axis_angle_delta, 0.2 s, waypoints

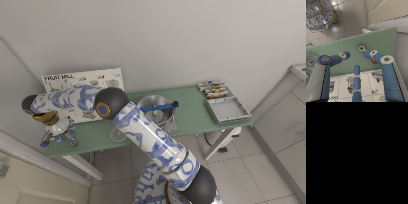R 393 493 916, -1 -1 -100, 70 71 -2, 39, tips 0 -28 146, 24 14 147, -24 14 147. Base. Head -11 50. Camera 16 137 1548, 63 -12 -77, -19 -98 0

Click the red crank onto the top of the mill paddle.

position: 0.0 1.4 -2.5; rotation: 0.23 -0.11 0.97 2.0; gripper: 3.9; index: 0.0 0.0 0.0; middle: 0.0 0.0 0.0
base: 0.0 0.0 0.0
